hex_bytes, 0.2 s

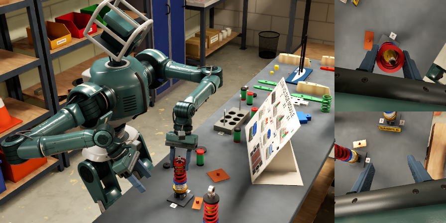R -104 860 1108, 57 81 -12, -20 0 -98, 68. L 16 908 1257, -11 94 -33, -95 0 32, 47. Base. Camera 1067, -2 48 88, 100 3 0

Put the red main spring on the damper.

8008008008008008006248087FB8027FD7F27FE705800800800
